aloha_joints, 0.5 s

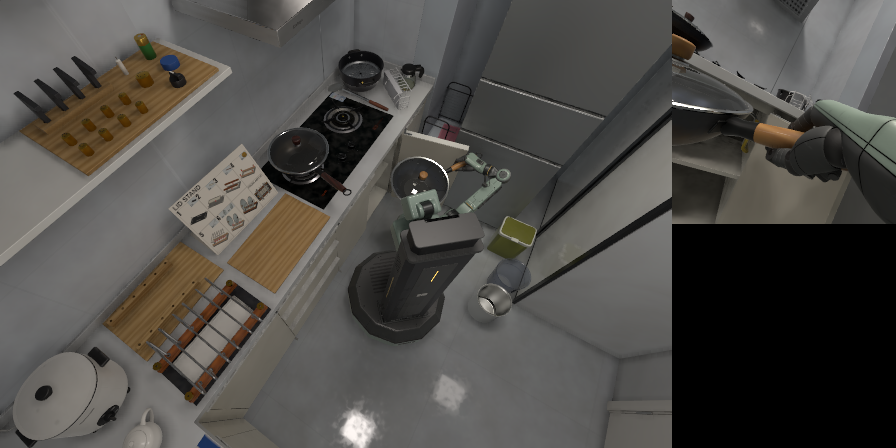R joints 65 56 69 92 -109 -45, 525 -414 671, 45 55 -71, 63 36 68, 0, tips 46 66 139, 27 52 136, 7 36 91, -13 41 75. Torso joints 66. Base. Camera -547 399 2106, 49 -5 -87, -16 -99 -3
[1.138, 0.973, 1.204, 1.611, -1.901, -0.793, 0.00, 0.046, 0.066, 0.139, 0.027, 0.052, 0.136, 0.007, 0.036, 0.091, -0.013, 0.041, 0.075, 0.066, 0.000, 0.000, 0.000]

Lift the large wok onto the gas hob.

[1.066, 1.144, 1.118, 1.725, -1.866, -0.531, 0.00, 0.057, 0.098, 0.112, 0.026, 0.046, 0.132, 0.008, 0.035, 0.086, -0.012, 0.045, 0.074, 0.067, 0.000, 0.000, 0.000]
